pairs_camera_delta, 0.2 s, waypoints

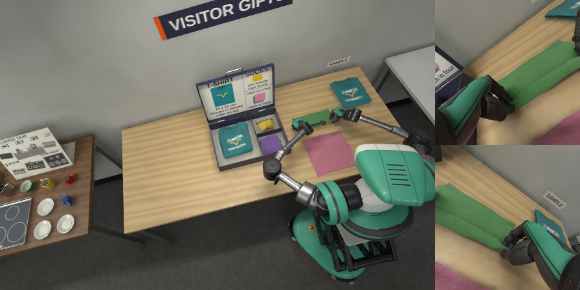R 745 -159 1609, 7 47 88, -18 -86 47, 5, tips 16 37 125, 21 57 126, 4 55 125, -12 48 122, -27 50 110. L 543 -103 1616, 25 43 87, 19 86 -48, 2, tips 17 -37 125, 19 -54 126, 4 -55 124, -12 -49 122, -28 -51 109. Base. Camera 2270, -16 -46 -87

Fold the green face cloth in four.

R: position x=+2 y=+3 z=+4 rotation rx=-0.5 ry=+0.1 rz=-0.3 grip=-5 thumb thumb_x=+3 thumb_y=+34 thumb_z=-16 index index_x=-1 index_y=-21 index_z=-9 middle middle_x=+0 middle_y=-6 middle_z=-4 ring ring_x=+0 ring_y=+1 ring_z=+0 little little_x=+0 little_y=+1 little_z=+0 | L: position x=-1 y=+1 z=+3 rotation rx=-0.2 ry=+0.0 rz=+0.6 grip=-2 thumb thumb_x=+2 thumb_y=-32 thumb_z=-15 index index_x=+1 index_y=+18 index_z=-8 middle middle_x=+1 middle_y=+7 middle_z=-3 ring ring_x=+0 ring_y=+1 ring_z=+0 little little_x=+0 little_y=+1 little_z=+0 | base forward=+0 left=+0 turn_left=+0.0
